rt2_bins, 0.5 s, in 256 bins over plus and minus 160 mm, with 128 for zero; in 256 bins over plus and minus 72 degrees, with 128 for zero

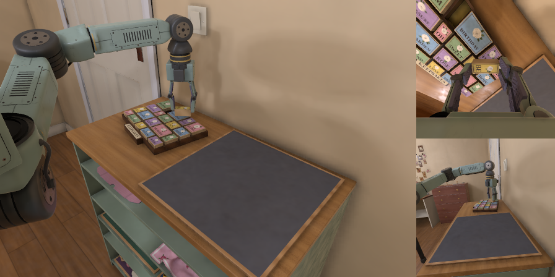R 791 61 99, 0 0 -100, 44 -90 0, 55. Base. Camera 107 -429 494, 73 42 -53, 50 -87 0

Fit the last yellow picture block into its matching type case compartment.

0 171 195 117 128 129 184 159 128 128 128
